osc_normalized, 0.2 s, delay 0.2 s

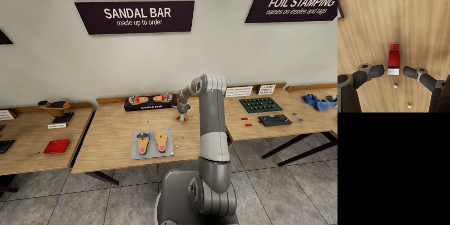R 680 26 863, 0 0 -100, 100 -10 0, 37, tips 0 -31 158, 30 125 157, 0 29 160, -30 125 157. Base. Camera 18 155 1701, 65 -1 -76, -1 -100 0

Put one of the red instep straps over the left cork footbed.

[0.000, 0.000, 0.000, 0.000, 0.000, 0.000, 0.66, 0.000, 0.019, 0.000, 0.000, 0.000, 0.000, 0.000, -0.016, 0.000, 0.000, 0.000, 0.000, 0.000, 0.000, 0.000]
